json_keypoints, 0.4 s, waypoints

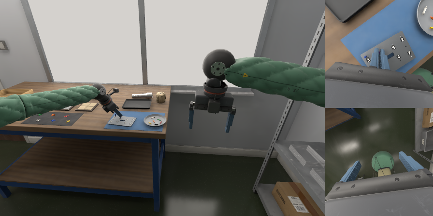R 639 -49 230, 0 0 -100, 0 -100 0, 110. L 970 447 29, 36 -34 -87, -69 -73 -1, 4. Camera 154 20 551, 87 17 -47, 19 -98 0
{"right": {"points": [639.5, -48.8, 349.8, 639.1, 15.9, 229.6, 639.3, -114.1, 229.9]}, "left": {"points": [926.4, 487.5, 133.4, 961.9, 438.3, 29.2, 978.5, 455.9, 29.3]}}

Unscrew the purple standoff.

{"right": {"points": [639.8, -48.0, 349.9, 639.4, 16.6, 229.7, 639.5, -113.4, 230.1]}, "left": {"points": [909.7, 458.0, 133.1, 967.0, 437.0, 29.3, 970.8, 456.9, 29.3]}}
